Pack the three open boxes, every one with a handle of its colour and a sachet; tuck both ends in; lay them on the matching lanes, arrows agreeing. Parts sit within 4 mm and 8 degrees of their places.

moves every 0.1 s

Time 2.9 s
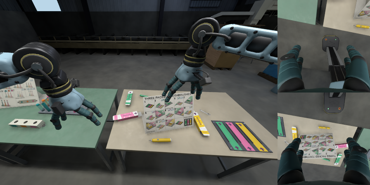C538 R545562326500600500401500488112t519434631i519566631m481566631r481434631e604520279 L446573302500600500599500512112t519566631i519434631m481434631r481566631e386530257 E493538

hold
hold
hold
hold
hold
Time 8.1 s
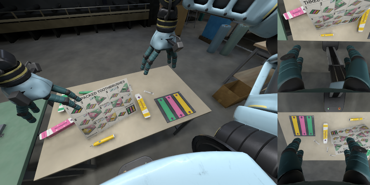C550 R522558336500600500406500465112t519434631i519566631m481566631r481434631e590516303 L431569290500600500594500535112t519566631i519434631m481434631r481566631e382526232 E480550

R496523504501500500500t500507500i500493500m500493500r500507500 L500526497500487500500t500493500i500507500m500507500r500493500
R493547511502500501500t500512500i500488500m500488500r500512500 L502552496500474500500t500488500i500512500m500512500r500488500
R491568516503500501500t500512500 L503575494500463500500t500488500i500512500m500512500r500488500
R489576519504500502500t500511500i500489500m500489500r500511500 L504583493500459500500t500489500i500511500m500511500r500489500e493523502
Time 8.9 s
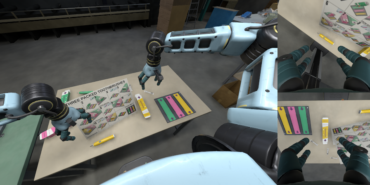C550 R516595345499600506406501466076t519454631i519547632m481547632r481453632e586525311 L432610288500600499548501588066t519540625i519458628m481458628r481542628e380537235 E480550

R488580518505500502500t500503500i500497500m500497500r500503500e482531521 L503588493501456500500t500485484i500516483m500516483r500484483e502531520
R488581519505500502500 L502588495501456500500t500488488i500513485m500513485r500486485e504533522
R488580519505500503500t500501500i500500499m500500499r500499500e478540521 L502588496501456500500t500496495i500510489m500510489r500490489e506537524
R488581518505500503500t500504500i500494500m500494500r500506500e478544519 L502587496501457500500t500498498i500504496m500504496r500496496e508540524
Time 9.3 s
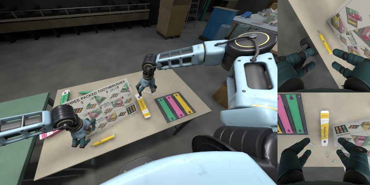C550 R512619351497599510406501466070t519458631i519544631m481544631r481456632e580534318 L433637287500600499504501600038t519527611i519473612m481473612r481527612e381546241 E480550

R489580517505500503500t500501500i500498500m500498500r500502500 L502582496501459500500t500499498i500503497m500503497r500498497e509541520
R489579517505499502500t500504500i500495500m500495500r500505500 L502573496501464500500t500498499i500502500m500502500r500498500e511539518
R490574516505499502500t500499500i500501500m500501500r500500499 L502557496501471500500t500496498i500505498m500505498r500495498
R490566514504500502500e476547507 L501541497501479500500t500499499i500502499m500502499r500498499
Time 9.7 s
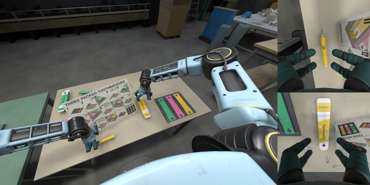C550 R508643357496599513406501466064t519460631i519540631m481540631r481460631e572547322 L434658286500600499467501594032t519524609i519476610m481476610r481524610e384558247 E480550

R492552511504500502500 L500524498t500498499i500504498m500504498r500496498
R495537507r500499500 Lt500502501i500498500m500498500r500502500
R498522504 L501504499
R499511501 L501501499501499500500
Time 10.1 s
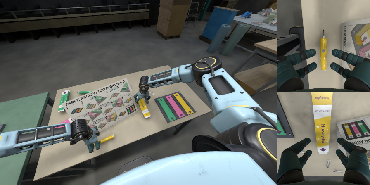C550 R507654360494599516406500466067t519459631i519542631m481542631r481459631e568557323 L434662285500600499460501592033t519525610i519476610m481476610r481524610e385562248 E480550

hold
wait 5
R501499498 L500499498
hold
hold
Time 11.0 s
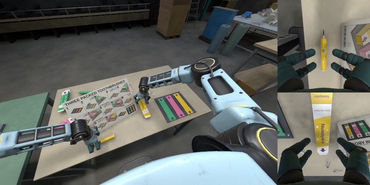C550 R507655360494598516406500466067t519459631i519542631m481542631r481458631e567557323 L433662285500600500460500592034t519526610i519475610m481475610r481525610e385562248 E480550

hold
R503513499t500503500i500497500m500497500r500503500 L501514499e503513500
R504527499i500495500m500495500r500506500 L501528498e507522502
R505537499i500497500m500497500r500503500 L500538498
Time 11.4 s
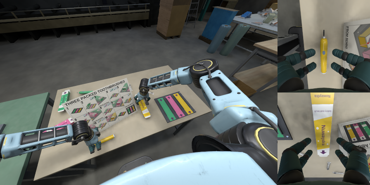C550 R507659360494599516406500466062t519461631i519539631m481539631r481461631e566559323 L434667285500600500460500592034t519526610i519475610m481475610r481525610e385565248 E480550

R503539499t500503500i500495500m500495500r500505500 L500538498
R502533498t500501500i500500499m500500499r500499500 L500533499
R501526498r500499500 L500526498
R501518498t500499500i500501500m500501500 L500518498
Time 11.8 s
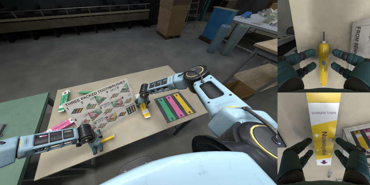C550 R508670360494599516406500466059t519463631i519538631m481538631r481462631e563566322 L433678285500600500460500592034t519526610i519475610m481475610r481525610e388572249 E480550

R501511499r500499500 L500511498
L500506499
hold
R500500499 L501501499500500501500
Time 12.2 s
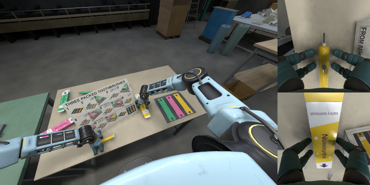C550 R508672360494598516406500466060t519462631i519538631m481538631r481462631e562568322 L433680285500600500460500592034t519526610i519475610m481475610r481525610e389573250 E480550

Rt500505500i500495500m500495500r500505500 L501500499t500496499i500504499m500504499r500496499
hold
Rt500505500i500495500m500495500r500505500 Li500504499m500504499r500496499
Rt500505500i500495500m500495500r500505500 Lt500495500i500505500m500505500r500495500
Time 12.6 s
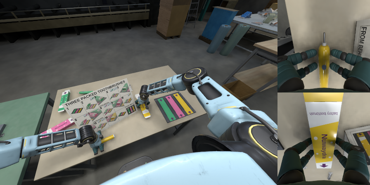C550 R508672360494598516406500466051t519467631i519534631m481534631r481466631e562568322 L433680285499600500460500592027t519522609i519478609m481478609r481522609e389574250 E480550

Rt500505500i500495500m500495500r500505500 Lt500495500i500505500m500505500r500495500
Rt500501500i500499500m500499500r500505500 Lt500495500i500505500m500505500r500495500
Rt500503499i500495499m500496499 Lt500499500i500501500m500501500r500499500
Rt500506498i500489498m500490498r500509498 Lt500498498i500503498m500503498r500497498
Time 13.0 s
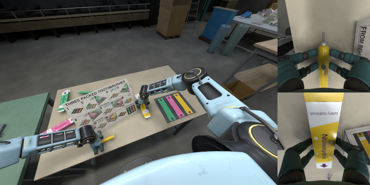C550 R508672360494598516406500466049t519468631i519533631m481533631r481468631e562568322 L433680285499600500460500592022t519519610i519481610m481481610r481519610e389574250 E480550

Rt500510498i500484497m500484497r500514497 Lt500497497i500506496m500506496r500494496
Lt500495496i500508495m500507495r500493495
Lt500496497
hold
Li500506496
Lr500494497
hold
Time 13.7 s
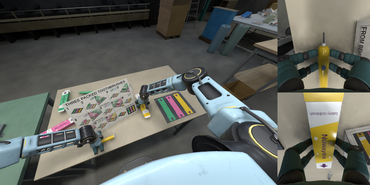C550 R508672360494598516406500466046t519469631i519531631m481531631r481469631e562568322 L433680285499600500460500592020t519518608i519482608m481482608r481518608e389574250 E480550

hold
R502491500 L500490499
R505481501 L500480500
R511469503500498500500 L500466502
R519461505500495500500 L499454505500501500500
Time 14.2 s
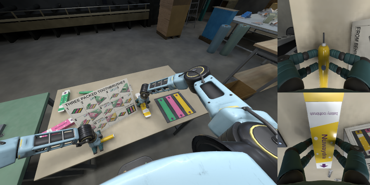C550 R509668360494598517406500465046t519469631i519531631m481531631r481469631e565565322 L433675285499600500460500592020t519518608i519482608m481482608r481518608e388571249 E480550

R530453506500488500500 L499442509500504500500e487467494
R541448507500482500500 L498432514500506500500
R550443507500475499500 L498424519500508501500
R554440506500471499500e557470479 L498419523501509501500
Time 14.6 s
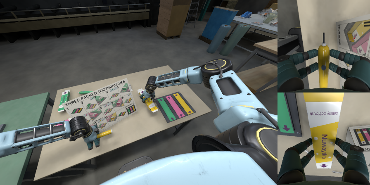C550 R519653363492598516413501451046t519469631i519531631m481531631r481469631e578556320 L433656289499600501464499593020t519518608i519482608m481482608r481518608e384561246 E480550

R547436501500468499500e552471475 L497416525501509501500e497473497
R536432495500466499500e545474474 L496415525501510501500e498461497
R519427487500466499500e537478475 L496414525500510501500
R505422481500466499500e527478479 L495413525500510501500
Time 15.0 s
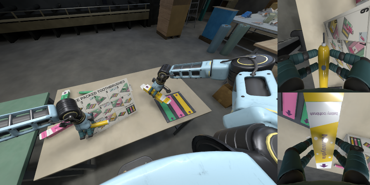C550 R531633363488598513434502425046t519469631i519531631m481531631r481469631e594548312 L431631297498600502473497596020t519518608i519482608m481482608r481518608e382550245 E480550

R495419477500466499500 L496414526500510501500
R488418475501465499500 L496414526501510501500
R481420472501465499500 L496414526501510500500
R474424471501465499500 L497414526501510500500
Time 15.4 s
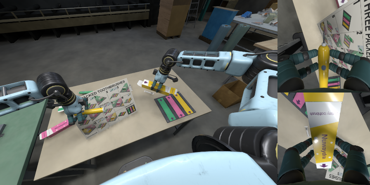C550 R529609356484598510464504407046t519469631i519531631m481531631r481469631e600542307 L430605305498600503483496599020t519518608i519482608m481482608r481518608e383540245 E480550

R464431468500465499500 L499418525501510500500
R454438466500465499500e476473512 L503425525501509501500
R445445465500465500500 L509439523501507501500
R439450464500466500500 L514454520500506500500
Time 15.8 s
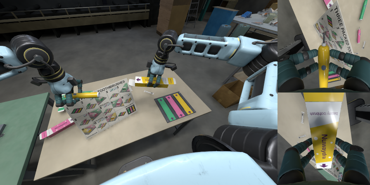C550 R517589347483598505499505400046t519469631i519531631m481531631r481469631e595535309 L430582313497600505493495600020t519518608i519482608m481482608r481518608e387532249 E480550

R439456465500468500500 L516472515500504500500
R444461468500471500500 L516485510
R456470474500477501500 L511494505
R468478480500484501500
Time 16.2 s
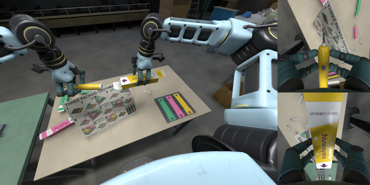C550 R500577337483598500530505405046t519469631i519531631m481531631r481469631e583528314 L435575318498600504496496600020t519518608i519482608m481482608r481518608e392529253 E480550

R481487487500490501500
L502499499
hold
hold
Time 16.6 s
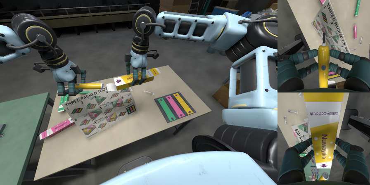C550 R495574334482598498538505408046t519469631i519531631m481531631r481469631e579526315 L436575318498600505496495600020t519518608i519482608m481482608r481518608e392528254 E480550

hold
hold
L509503503t500497499i500506497r500493496
L517506507e511497512
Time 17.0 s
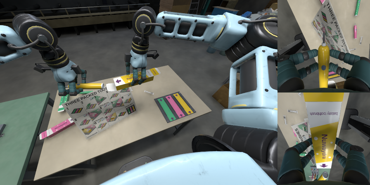C550 R495574334482598498538505408046t519469631i519531631m481531631r481469631e579526315 L437576318498600505496495600020t519518608i519482608m481482608r481518608e392528254 E480550

L523510510
L524511510
L523510508
L521507507
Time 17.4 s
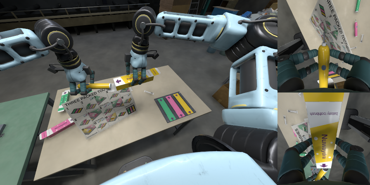C550 R495574334482598498538505408046t519469631i519531631m481531631r481469631e579526315 L443579322497600504496496600020t519518609i519482608m481482608r481518608e396528259 E480550

L521504505501499499500
L522502502501496499500
L526501498501491499500
L530501495501485499500
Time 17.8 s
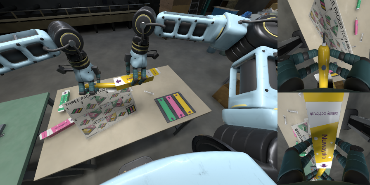C550 R495574334482598498538505408046t519469631i519531631m481531631r481469631e579526315 L451580323498600505491495599020t519518609i519482608m481482608r481518608e400528263 E480550

L534501493501482499500
L535501492501481499500
L534501493501483499500
L531500494501485499500
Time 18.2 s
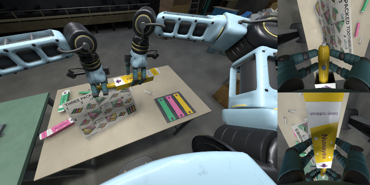C550 R495574334482598498538505408046t519469631i519531631m481531631r481469631e579526315 L461580321497600505472494596020t519518609i519482608m481482608r481518608e405526266 E480550

L524500495500489499500
L518500496500492499500t500497499i500504498m500505497r500495497
Lt500499499i500501499m500502499r500498499
Lt500501500i500499500m500499500r500501500
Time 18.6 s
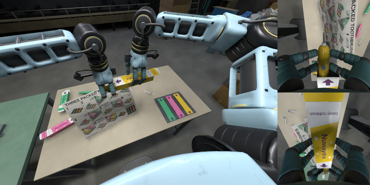C550 R495574334482598498538505408046t519469631i519531631m481531631r481469631e578526315 L466581320498600505464494593021t519518609i519481608m481482608r481519609e409525268 E480550

Lt500503500i500497500m500497500r500503500
Lt500505500i500495500m500495500r500505500
Lt500506501i500494501m500494501r500506501
Li500496501
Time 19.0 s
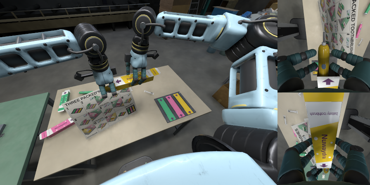C550 R495574334482598498538505408046t519469631i519531631m481531631r481469631e579526315 L467580320498600505464495593031t519524609i519476609m481477609r481524609e409525268 E480550

Lr500502501
L497500497500499500500m500499500r500501500
L482499490501495500500
L465499483501491500500
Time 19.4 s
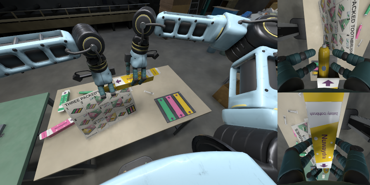C550 R495574334482598498538505408046t519469631i519531631m481531631r481469631e578526315 L464581319498600505462494592034t519525610i519475609m481475609r481525610e408525267 E480550

L455498477501486500500
L454498474500482499500
L463499475500479499500
L474499477500477498500
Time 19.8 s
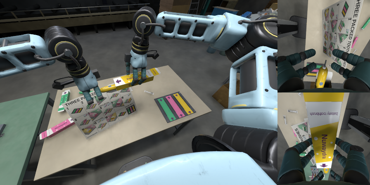C550 R495574334482598498538505408046t519469631i519531631m481531631r481469631e579526315 L452580313498600506445494584034t519525610i519475609m481475609r481525609e398525259 E480550

L487500480501476496500e485497480
L498500482501476495500
L506500485501478494500
L511500489501482494500
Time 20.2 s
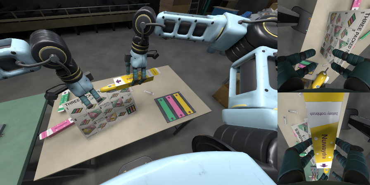C550 R495574334482598498538505408046t519469631i519531631m481531631r481469631e579526315 L451580308501600507427496568034t519525610i519475609m481475609r481525609e393525253 E480550

L517500495501488496500
L522500502
L529500508500497499500
L535500512
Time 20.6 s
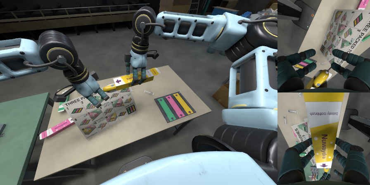C550 R495574334482598498538505408046t519469631i519531631m481531631r481469631e579526315 L457580309503600508421498561034t519525610i519475609m481475609r481525609e395524255 E480550

L540500515
L541500515
L539500514
L534500512
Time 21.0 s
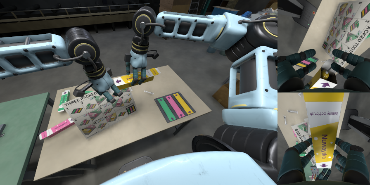C550 R495574334482598498538505408046t519469631i519531631m481531631r481469631e578526315 L469581313503600507421498561034t519525610i519475609m481475609r481525609e404522263 E480550

L526500509
L519500506
L512499503
L508499501
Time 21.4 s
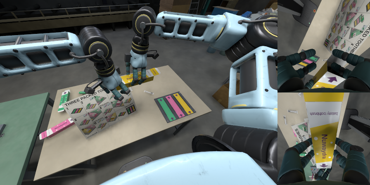C550 R495574334482598498538505408046t519469631i519531631m481531631r481469631e578526315 L475581316503600508421498561034t519525610i519475609m481475609r481525609e410522268 E480550

L504499500
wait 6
L499500498
hold
hold
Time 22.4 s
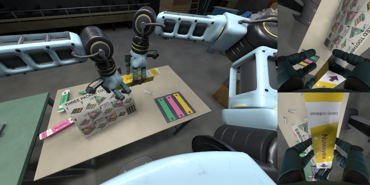C550 R495574334482598498538505408046t519469631i519531631m481531631r481469631e579526315 L476581316503600508421498561034t519525610i519475609m481475609r481525609e411522268 E480550

B500499499
B504495494
B510487483
B517476470
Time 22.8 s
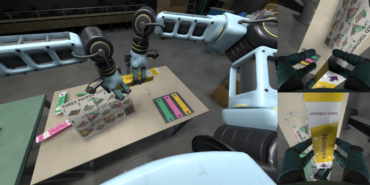C550 R495573335482598499538506408046t519469631i519531631m481531631r481469631e578526317 L476580317504600508421498561034t519525610i519475609m481475609r481525609e412523268 E480550

B523466458
B528458448
B533451440
B536445434
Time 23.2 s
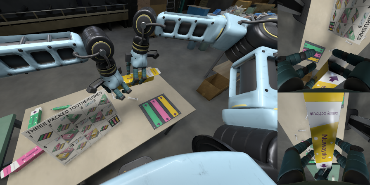C550 R495574335482598498538505408046t519469631i519531631m481531631r481469631e575526314 L476581316504600508421498561034t519525610i519475609m481475609r481525609e409522263 E480550

B537443430
B537442429
B536444430
B534447435
